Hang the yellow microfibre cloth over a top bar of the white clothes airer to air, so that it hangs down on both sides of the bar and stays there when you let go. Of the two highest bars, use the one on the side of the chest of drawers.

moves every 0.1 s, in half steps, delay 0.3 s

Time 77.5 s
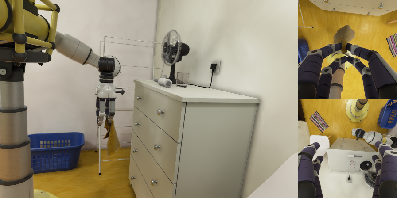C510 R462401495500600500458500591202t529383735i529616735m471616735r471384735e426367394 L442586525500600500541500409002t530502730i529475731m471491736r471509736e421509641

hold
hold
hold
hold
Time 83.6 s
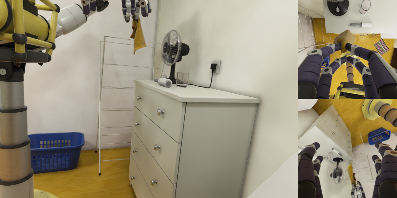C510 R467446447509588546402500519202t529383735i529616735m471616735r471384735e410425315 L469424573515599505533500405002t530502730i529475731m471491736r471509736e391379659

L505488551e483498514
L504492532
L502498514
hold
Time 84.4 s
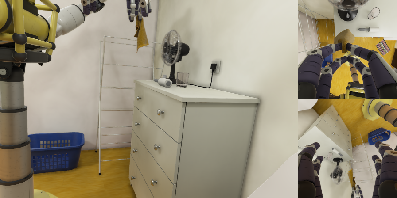C510 R467446447509588546402500519202t529383735i529616735m471616735r471384735e410425315 L473418597513599504533499406002t530502730i529475731m471491736r471509736e381379668

hold
hold
hold
hold
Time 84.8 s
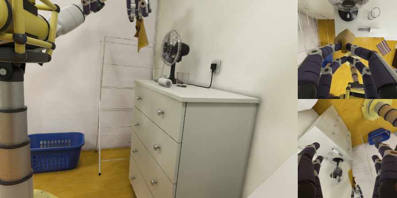C510 R467446447509588546402500519202t529383735i529616735m471616735r471384735e410425315 L473418597514599505533500406002t530502730i529475731m471491736r471509736e381379668

hold
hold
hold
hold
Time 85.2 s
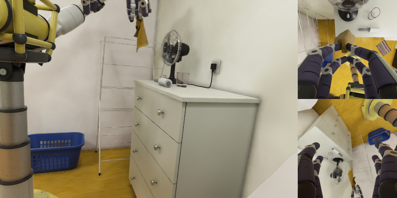C510 R467446447509588546402500519202t529383735i529616735m471616735r471384735e410425315 L473418597514599505533500406002t530502730i529475731m471491736r471509736e381379668

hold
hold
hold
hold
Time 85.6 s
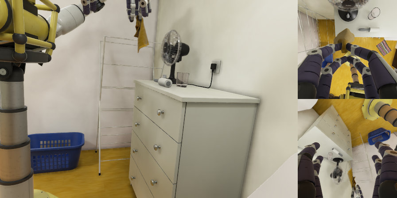C510 R467446447509588546402500519202t529383735i529616735m471616735r471384735e410425315 L473418597514599505533500406002t530502730i529475731m471491736r471509736e381379668

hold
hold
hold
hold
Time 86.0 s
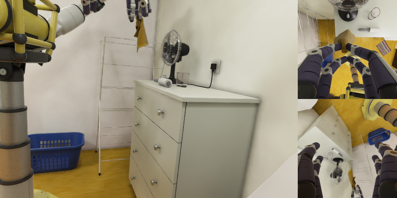C510 R467446447509588546402500519202t529383735i529616735m471616735r471384735e410425315 L473418597514599505533500406002t530502730i529475731m471491736r471509736e381379668

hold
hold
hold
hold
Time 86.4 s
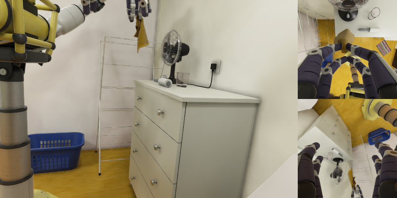C510 R467446447509588546402500519202t529383735i529616735m471616735r471384735e410425315 L473418597514599505533500406002t530502730i529475731m471491736r471509736e381379668

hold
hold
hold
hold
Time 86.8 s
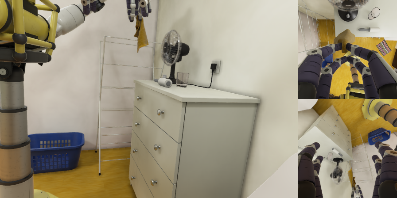C510 R467446447509588546402500519202t529383735i529616735m471616735r471384735e410425315 L473418597514599505533500406002t530502730i529475731m471491736r471509736e381379668

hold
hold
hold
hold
